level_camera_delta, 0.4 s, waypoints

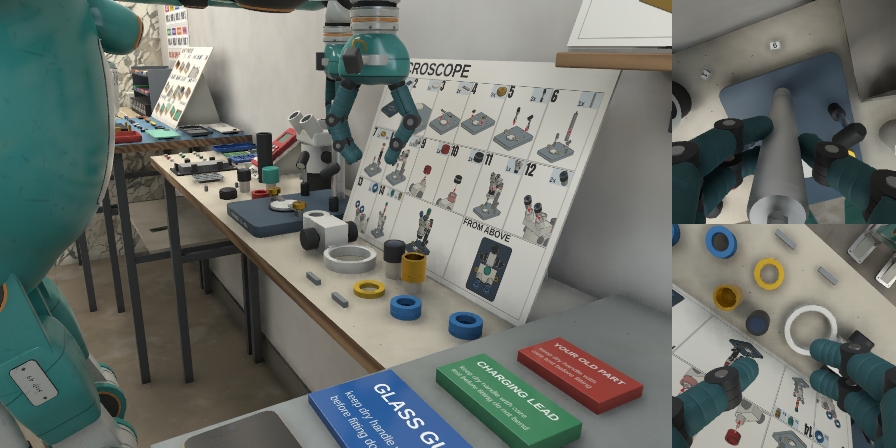R 47 132 705, 0 100 -1, -93 0 35, 34, tips 0 -26 145, 12 25 147, -12 25 147. L 5 142 1018, -1 100 0, 12 0 -99, 15, tips 0 16 145, 12 -15 146, -12 -16 146. Base. Camera 305, 0 31 95, 100 0 0

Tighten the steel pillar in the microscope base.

R500500500500500500501t500500500i500500500m500501500 L497499501499608500486t500482491i500516494m500515494 B500500500
